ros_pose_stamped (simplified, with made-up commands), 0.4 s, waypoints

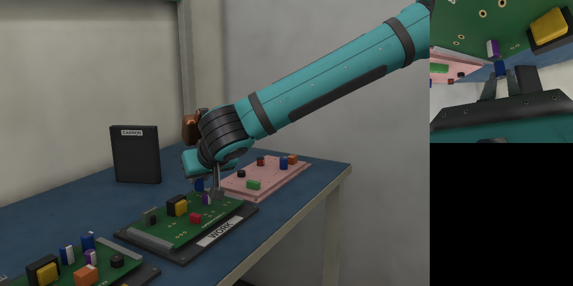R 767 56 71, 52 -55 -65, 72 70 -1, 21. Camera 420 795 391, 36 -89 -28, -93 -37 -4
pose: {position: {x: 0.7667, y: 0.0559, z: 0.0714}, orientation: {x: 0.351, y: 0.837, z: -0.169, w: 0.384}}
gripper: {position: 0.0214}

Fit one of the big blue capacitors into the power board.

pose: {position: {x: 0.7670, y: 0.0569, z: 0.0665}, orientation: {x: 0.357, y: 0.847, z: -0.156, w: 0.361}}
gripper: {position: 0.0147}
